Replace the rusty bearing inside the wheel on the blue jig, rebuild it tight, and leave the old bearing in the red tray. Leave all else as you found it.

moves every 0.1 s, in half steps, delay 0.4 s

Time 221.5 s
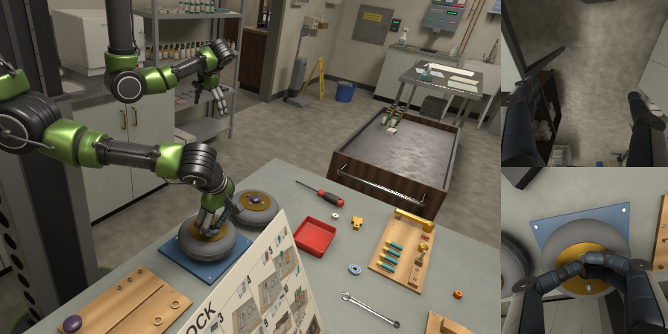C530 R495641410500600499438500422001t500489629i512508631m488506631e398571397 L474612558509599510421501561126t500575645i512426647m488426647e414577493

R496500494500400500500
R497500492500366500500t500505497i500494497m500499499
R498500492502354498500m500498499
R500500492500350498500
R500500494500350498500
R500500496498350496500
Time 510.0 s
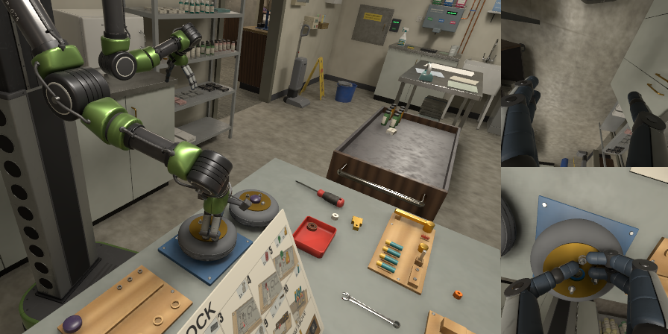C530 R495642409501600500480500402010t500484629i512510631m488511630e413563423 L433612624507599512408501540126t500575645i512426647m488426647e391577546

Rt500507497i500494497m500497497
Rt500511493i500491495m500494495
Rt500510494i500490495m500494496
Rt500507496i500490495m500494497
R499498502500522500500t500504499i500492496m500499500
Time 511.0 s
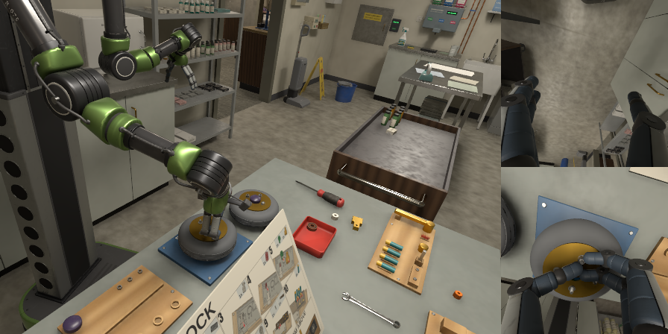C530 R495642409501600500478500402000t500489626i512507631m488500626e413563423 L433612623507599512408501540126t500575645i512426647m488426647e391577546

Rt500506497i500492495
R497500503t500506497i500491494m500497498
Rt500506496i500490493
Rt500507496i500489493m500496498
Rt500506497i500491495m500498499
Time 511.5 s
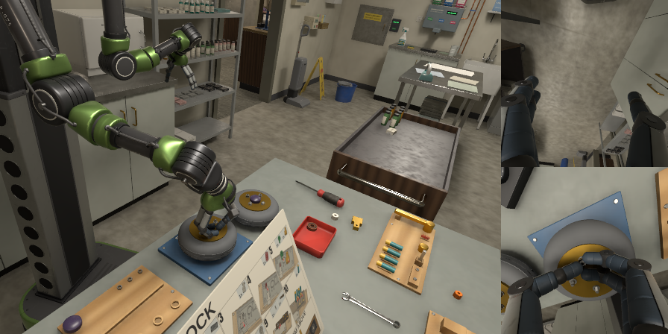C530 R495642409500600500419500441000t500489626i512506631m488501628e401570429 L433612623507599512408501540126t500575645i512426647m488426647e391577546

Rt500502499i500497499m500499500
Rt500499500i500501500m500502500
Rt500498500i500502500m500503500
Rt500496500i500504500m500505500
Rt500495500i500505499m500505500
Rt500493501i500511499m500513502
R498498499t500496503i500509500m500512503
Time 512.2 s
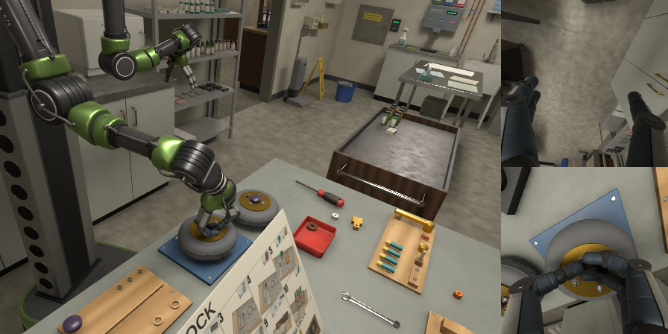C530 R496642410500600500417500445000t500489626i512507631m488500627e401570429 L433612623507599512408501540126t500575645i512426647m488426647e391577546

Ri500505500m500511503
Rm500510503
Rm500509504
R495500496m500508503
R497496497m500507503
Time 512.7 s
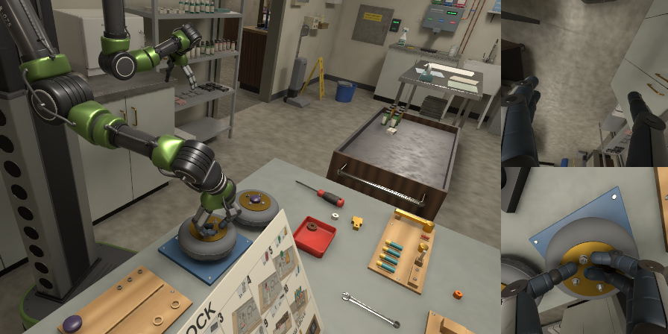C530 R496642410500600500417500444014t500482628i512517631m488510628e401570429 L433612624507599512408501540126t500575645i512426647m488426647e391577546

R496492499
R498486499m500503502
R498482499
R498480499m500498500
R496486499m500496499
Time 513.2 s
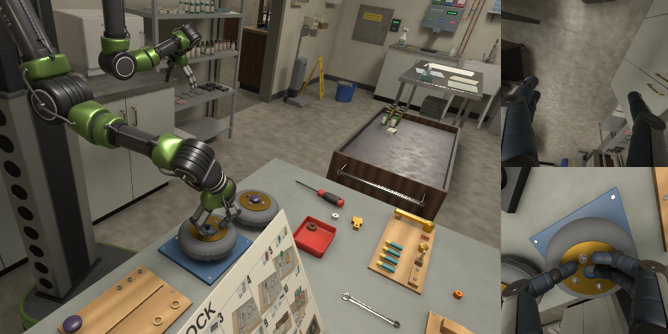C530 R495641410499600500417499444019t500482629i512517631m488519631e401570429 L433612624507599512408501540126t500575645i512426647m488426647e391577546

hold
R498496499m500497499
hold
hold
hold
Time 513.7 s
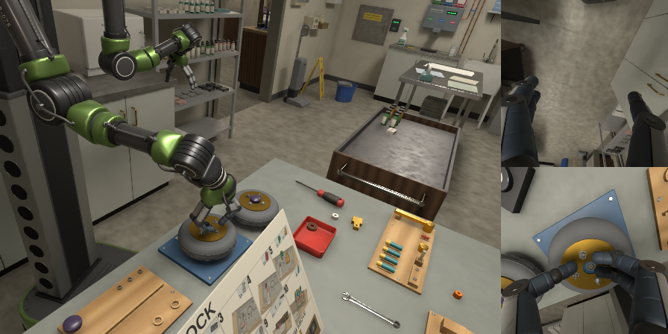C530 R495638410500600500417500444019t500482629i512517631m488519632e400571429 L433612624507599512408501540126t500575645i512426647m488426647e391577546

R496498499500460500500
R495500496500420500500
R496498494501390498500
R497500495501388498500
R499508496501420498500
R499516497500456500500
R496520499500486500500
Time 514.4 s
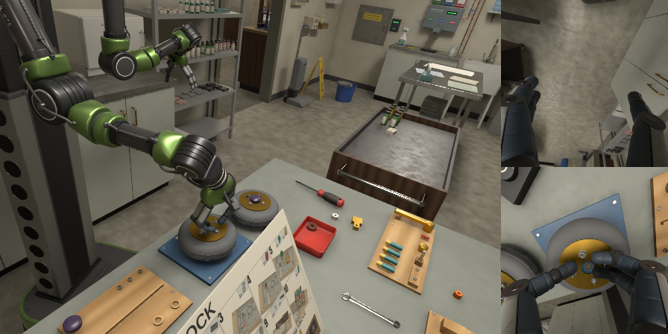C530 R495638410500600499429499430018t500482629i512517631m488517631e402569428 L433612624507599512408501540126t500575645i512426647m488426647e391577546

R497516501
hold
hold
R498500499
hold
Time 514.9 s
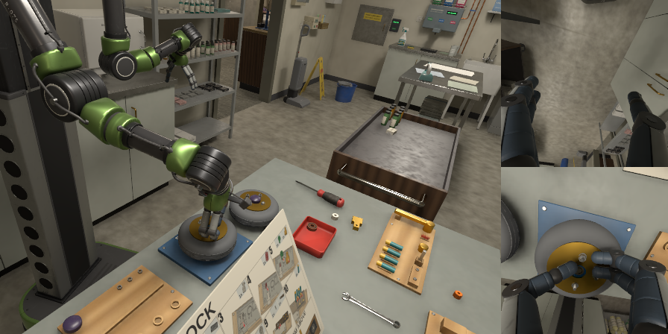C530 R495640409501600499474500403018t500482629i512517631m488517631e412564423 L433612623507599512408501540126t500575645i512426647m488426647e391577546

hold
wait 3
R496498501
hold
hold
hold
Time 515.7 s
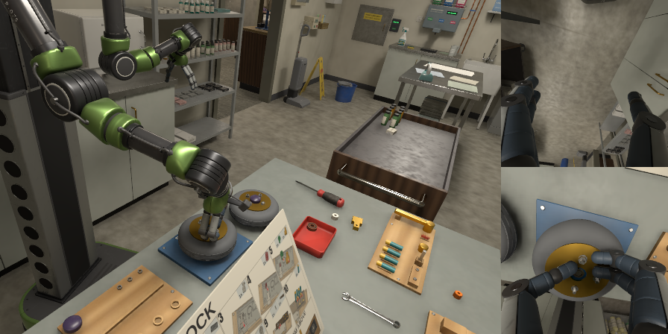C530 R495642409501600499474500403018t500482629i512517631m488517631e412564423 L433612624507599512408501540126t500575645i512426647m488426647e391577546

Rt500505500i500495500m500494499
hold
Ri500495500
Rt500505500i500495500m500495500
Rt500505500i500495500m500496500
Ri500495500m500496500
